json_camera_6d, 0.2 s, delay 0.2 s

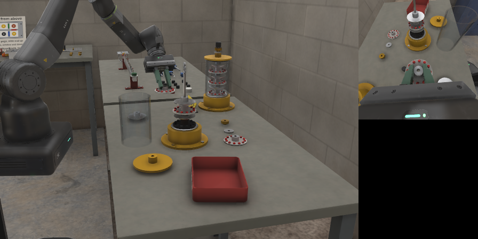R -53 -128 1360, 24 89 -39, -94 11 -32, 23. Base. Camera 475, 0 -94 -34
{"arm": {"position": [-0.053, -0.128, 1.360], "rotation": [0.235, -0.446, -0.863, -0.942, 0.115, -0.316], "gripper": 0.023}, "base": [0.000, 0.000, 0.000]}

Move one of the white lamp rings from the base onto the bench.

{"arm": {"position": [-0.059, -0.051, 1.405], "rotation": [0.238, -0.442, -0.865, -0.941, 0.115, -0.318], "gripper": 0.012}, "base": [0.000, 0.000, 0.000]}
